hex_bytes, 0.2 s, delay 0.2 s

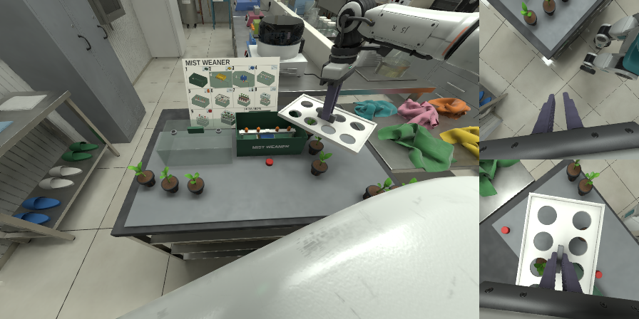R 304 338 467, 12 98 -12, -70 0 -72, 12. L -425 239 8, -1 100 0, 83 1 -56, 20. Base. Head -23 52. Camera 529, 0 78 62, 100 0 0

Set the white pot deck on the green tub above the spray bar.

68D88E7978617F963EF1A800800800800800800D89800800800800800
